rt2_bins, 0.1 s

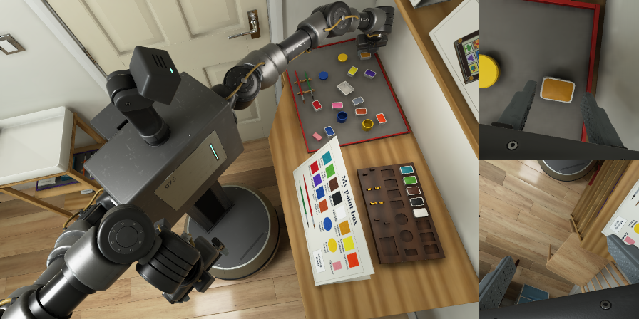R 354 -154 490, 0 0 -100, 0 100 0, 110. L 137 918 51, -16 26 -95, 74 68 6, 54. Base. Camera 533 -77 1178, -39 21 -90, 73 67 -16

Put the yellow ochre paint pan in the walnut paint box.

0 128 128 128 128 128 128 0 128 128 124 128 128 128 130 128 128 128
